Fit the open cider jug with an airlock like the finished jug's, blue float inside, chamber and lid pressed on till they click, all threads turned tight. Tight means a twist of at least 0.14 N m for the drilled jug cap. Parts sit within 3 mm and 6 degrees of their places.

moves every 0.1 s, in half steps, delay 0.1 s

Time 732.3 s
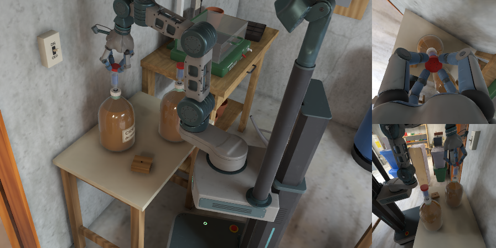C539 R450685560482598510572506569037t500471655i527500655m500526654r472500655e525630519

R500512500i489502496r511502496
R496506501i489502496r511502496
R496502501i489502495r511502495
R496502501t500506498i495502498m499493498r509502497
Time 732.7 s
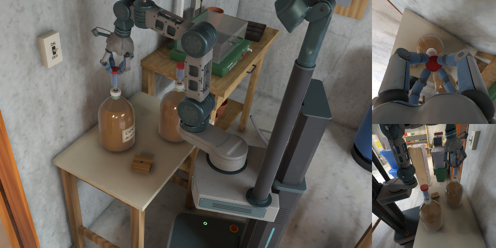C539 R450687560482598510572506569034t500472655i523500653m500524653r475500654e525630519

R496502503t500506499i495502499m499493499r509502497
R496502503497500496500i495500499r507500498
R494502501495500493500t500497502i503500502m500501501r500500501
R492504503495500491500t500495502i506500503m500503502r498500502
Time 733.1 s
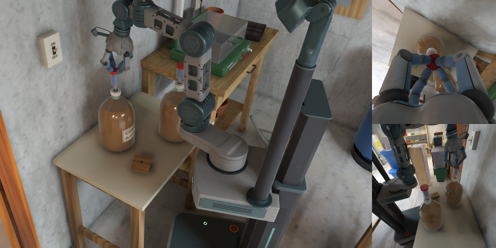C539 R450687560484598509573506569025t500477654i518500652m500522654r477500654e524630520

R494504501497500494500m500502501
hold
hold
R500500500
